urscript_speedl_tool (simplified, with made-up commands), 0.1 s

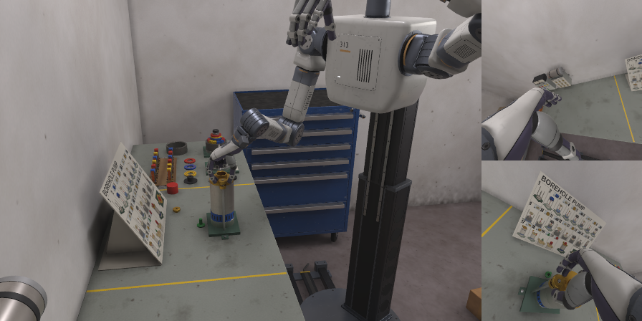R -67 581 1223, 0 100 0, -99 0 17, 32, tips 15 23 124, 24 71 125, 7 71 125, -10 40 61, -21 40 55. L 147 92 871, 0 100 0, 79 0 61, 96, tips 15 12 123, 21 -106 124, 4 -106 125, -13 -107 122, -28 -104 102. Base. Camera 1589, 0 39 92, 100 1 0

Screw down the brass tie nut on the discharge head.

right: speedl(in_tool([0.012, -0.005, -0.001, 0.00, 0.01, -1.04]), a=5)
right: rq_move(167)
right: set_thumb([0.000, 0.000, 0.000])
right: set_index([0.000, 0.000, 0.000])
right: set_middle([0.000, 0.017, 0.001])
right: set_ring([0.001, -0.004, 0.010])
right: set_little([-0.005, -0.001, 0.014])
left: speedl(in_tool([0.000, 0.000, 0.000, 0.00, 0.00, 0.00]), a=5)
left: rq_move(0)
left: set_thumb([0.000, 0.000, 0.000])
left: set_index([0.000, 0.000, 0.000])
left: set_middle([0.000, 0.000, 0.000])
left: set_ring([0.000, 0.000, 0.000])
left: set_little([0.000, 0.000, 0.000])
set_base([0.000, 0.000, 0.00])
